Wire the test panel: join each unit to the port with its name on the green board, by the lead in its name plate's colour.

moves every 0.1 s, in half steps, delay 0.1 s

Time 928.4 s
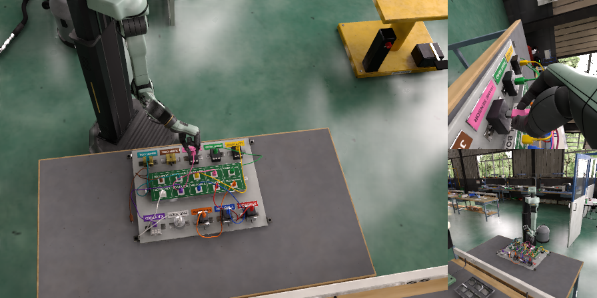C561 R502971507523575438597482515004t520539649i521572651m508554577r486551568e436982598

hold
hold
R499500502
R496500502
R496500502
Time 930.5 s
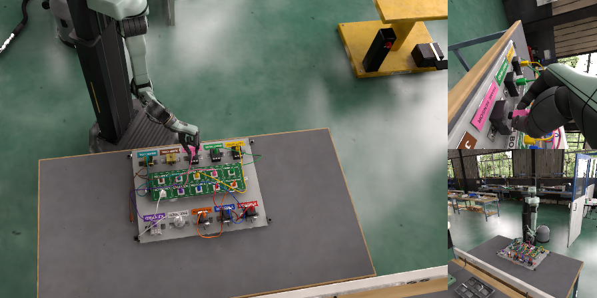C561 R502972508524575438597481515004t520539649i521571650m508554576r486552567e435982599

Rt503516495i502485495
Rt504518495i503483494
hold
hold
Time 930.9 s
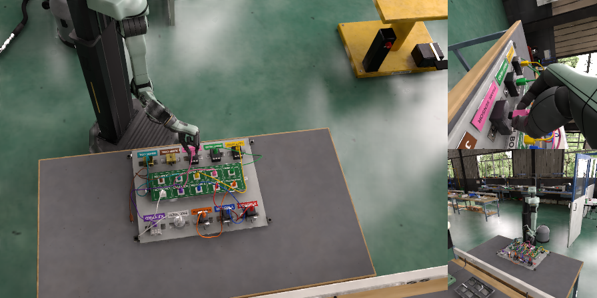C561 R502972508524575439597481515003t520539649i521571650m508554576r486552567e435982599

hold
hold
R501502498t504519494i503482494
R499504497t504520494
R499506497
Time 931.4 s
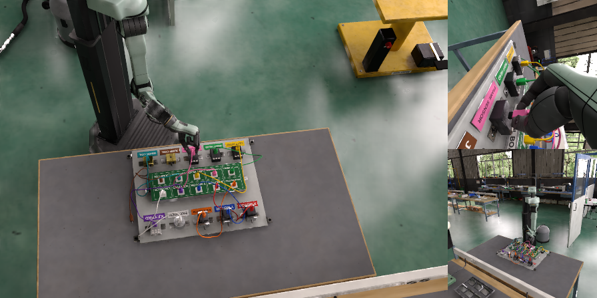C561 R502972508524575438597481515003t520540649i522571650m508554576r486552567e435982599

R499508497500498500500
hold
hold
hold
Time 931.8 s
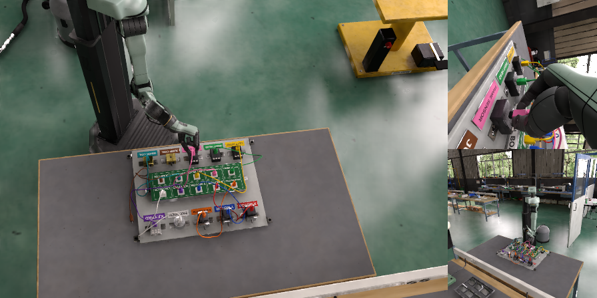C561 R502972507525575438597481516003t520540649i522571651m508554576r486552567e435982599

R502508497502502501500
R502510497502504501500
R501510496500506500500
R501508496
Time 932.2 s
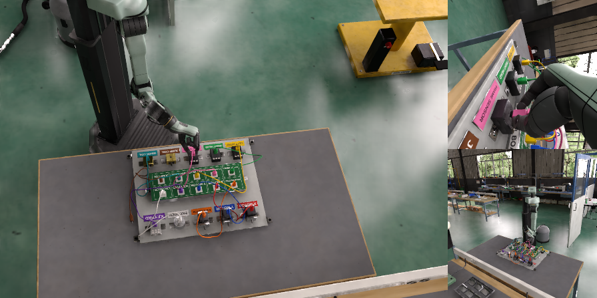C561 R502973507523575438597481514003t520540649i522571651m508554576r486552567e435982600

Rt505518494
R502508497502502501500
hold
hold
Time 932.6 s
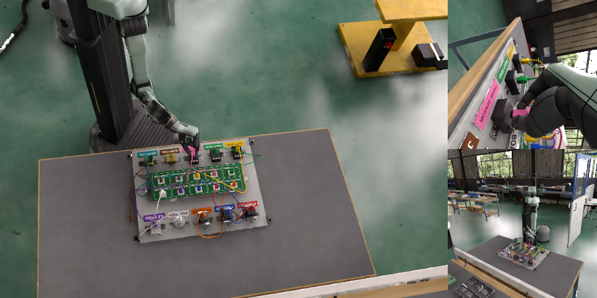C561 R502973507522575438597481512003t520540649i522571651m508554576r486552567e435982600

R499510497t506522492i503477491
R501514496t507534486i506467484m500500501r500499501
R501516496t508537484i508464482
R501518496
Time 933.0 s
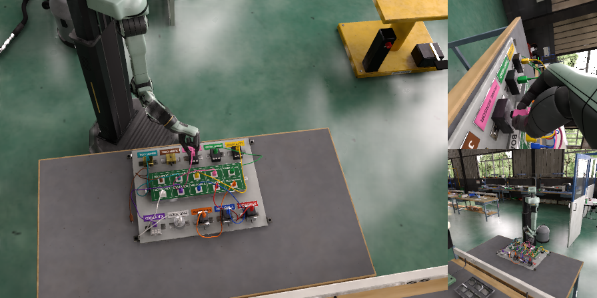C561 R502973507522575438597481512002t519541649i521571650m508554576r487551568e435982601

R500520493r500501499
R500520493m500500499
R500522493t505537483i507464482
R501524491
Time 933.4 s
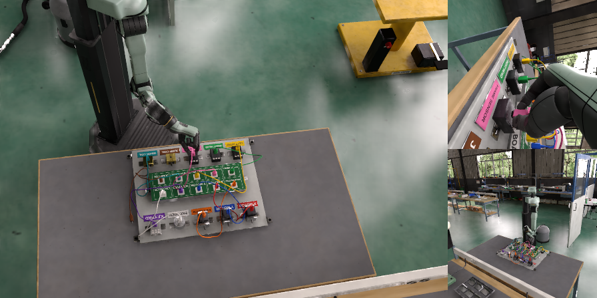C561 R502974507523575437597481513002t519541648i521571650m508554576r486552567e435982601

R501524491
hold
hold
hold
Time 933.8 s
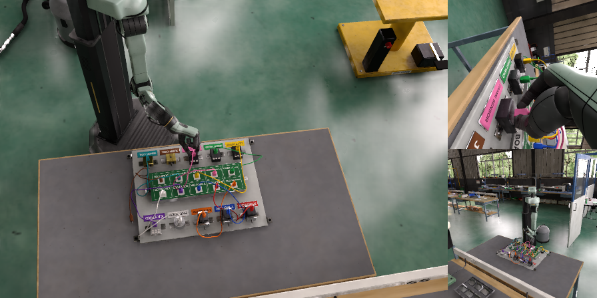C561 R502975507522575438597481512001t517543648i522572651m508554576r486552567e435982602

R500518488
R500520488
hold
hold
R500510488t503518494i503479493
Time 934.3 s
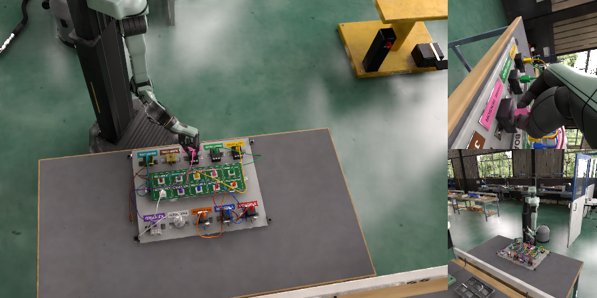C561 R502975507523575438597481512001t517544647i522573651m508554576r486552567e434982602

R500502488t500499500i500499500
R500502488i500501500
R500502488
Rt500499500i500500499
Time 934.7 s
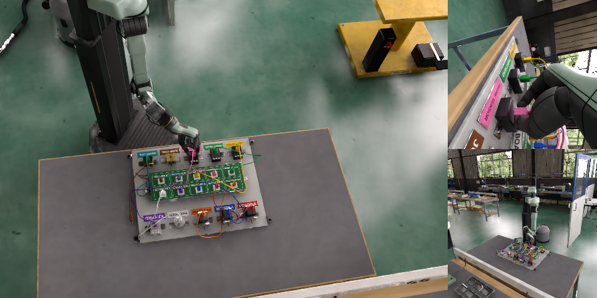C561 R502975506522575438598482512003t516542647i521575651m508554576r486552567e435982601

hold
Rt501494500i500503499m500500501r500500501
Rt502489501i499506499m500499506r500498505
Rt503492501i499502499m500498508r500499506
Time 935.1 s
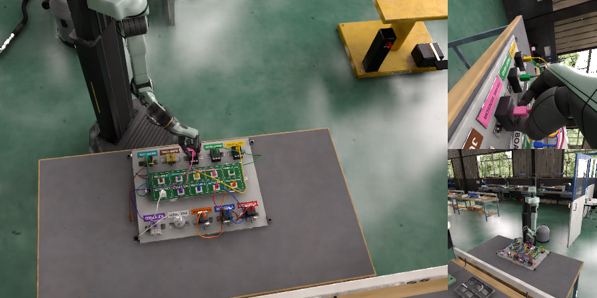C561 R502975506522575438598482512006t516540647i521578650m508554576r486552568e435982600

Rt502494501i499502500m500499509r500499506
Rt501495500i499503500m500500503r500499506
Rt501494500i499505500m500500503r500498505
Rm500500503r500498504
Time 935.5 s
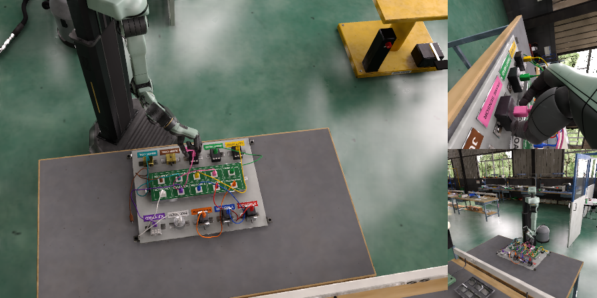C561 R502975506522575438598482512017t519530648i520582650m508552585r487550576e435982600

hold
Rm500500503
Rm499501502r500500501
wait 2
R497494508t500501500i500498500
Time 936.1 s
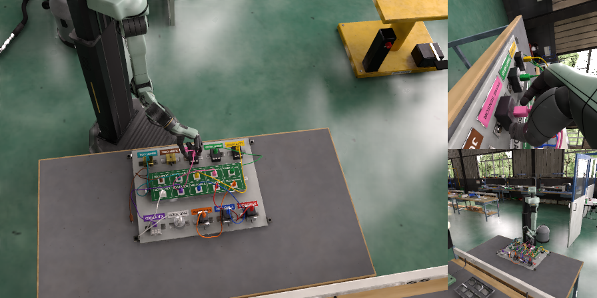C561 R502975506522575438598482512023t520527648i520586650m508552589r487548579e435982600

R495488518t500504500i500496500
R490476527
R481466529i501496500
R463454509t500503500i501496500
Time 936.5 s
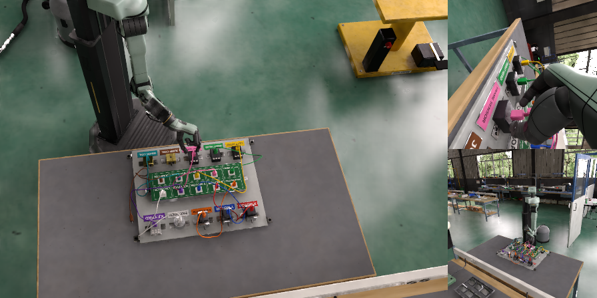C561 R500971510522575438598481512018t520530648i520583650m508552589r487548580e434982602

R448446485501502498500i500496500
R445438457503510492500t500503500
R452434438505518484500t500503500i500496499
R468438432508528477500t501514497i502485496m500500497r500500497
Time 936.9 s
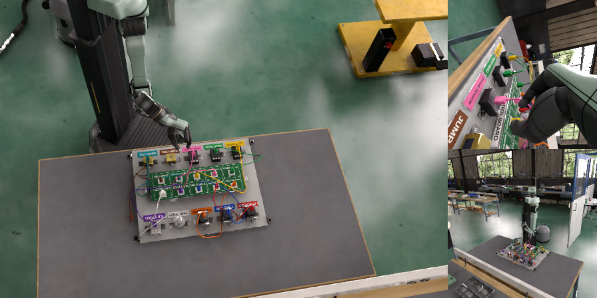C561 R489958505522575438597477507013t520533648i521579650m507553589r487548580e435981595

R481442433510538470500t499500500i500500501m500500501r500500501
R488444437510544466500t500505499i500496499m500500499r500500499
R488446437510546463500t499493502i499508502m500500502r500500501
R484450437510544463500
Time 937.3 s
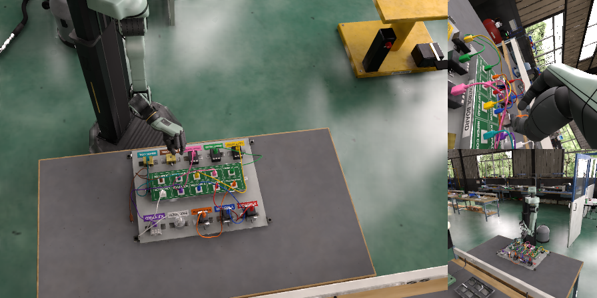C561 R485945490522575438587455477004t520539647i521572649m508553588r487548579e435979585

R478454438510544463500r500500501
R469460437510546463500
R461466439510544463500
R452472442510544463500
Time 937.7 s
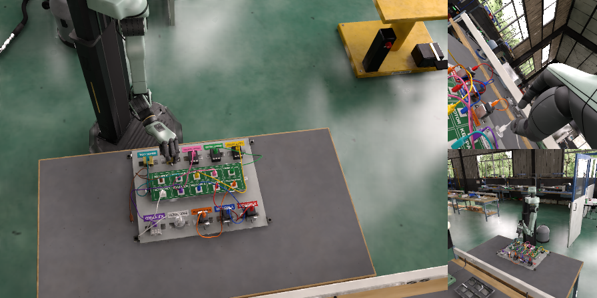C561 R479936476522575437558438447012t519534649i521578650m508553590r487548580e436977579

R443478444510546463500
R437486450510546463500
R433492452508546465500
R431496455508546465500
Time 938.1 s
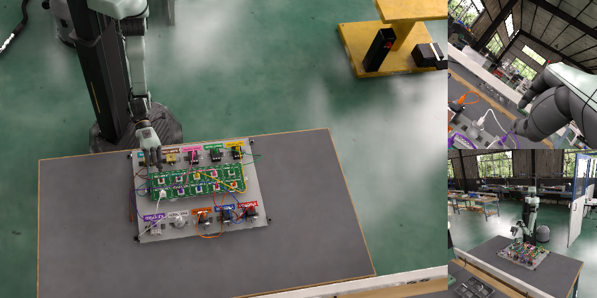C561 R466931464522574436518433428012t519534649i521578650m508553590r487548580e436976576

R429502459511546464500
R427508462511546464500
R426510464511544464500
R427516465511544464500
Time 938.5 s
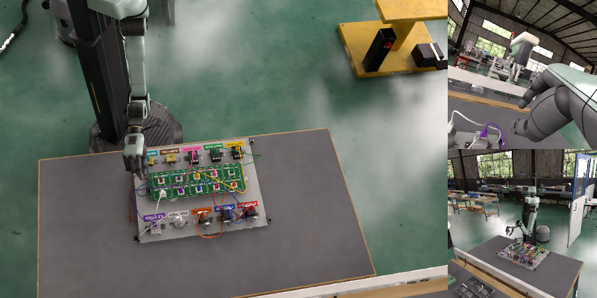C561 R450932455521573435475440424012t519534649i521578650m508553590r487548580e435975572

R429522466511546464500
R432530465510546466500
R436538466513546465500
R444548468513546465500
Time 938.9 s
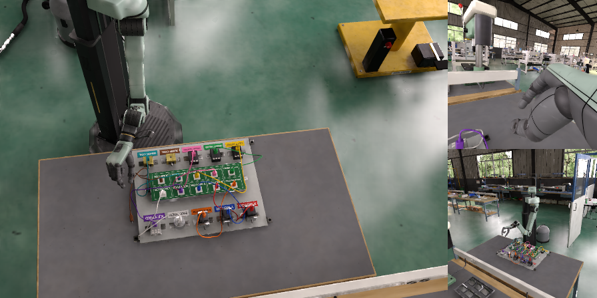C561 R435937447520573435436459435012t519534649i521578650m508553590r487548580e435972567

R452558471511544464500
R466568478511544464500
R478576483512542467500
R492580487509534475500
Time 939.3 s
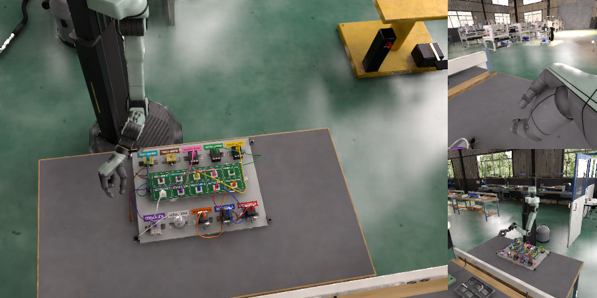C561 R425951441519573435410487458012t519534649i521578650m508553590r487548580e435970562

R498578492508526481500
R504570493505514489500
R510560495
R520550499
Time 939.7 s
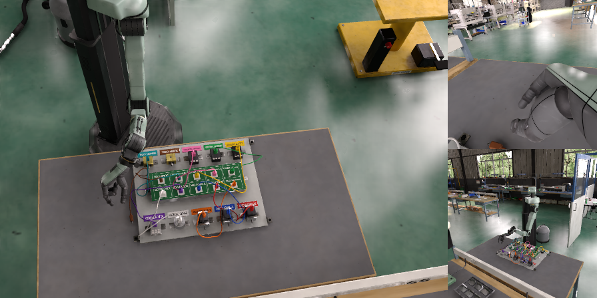C561 R425967439518574435404500473012t519534649i521578650m508553590r487548580e436970562

R528542501
R537530502500502500500
R541520503
R534512503
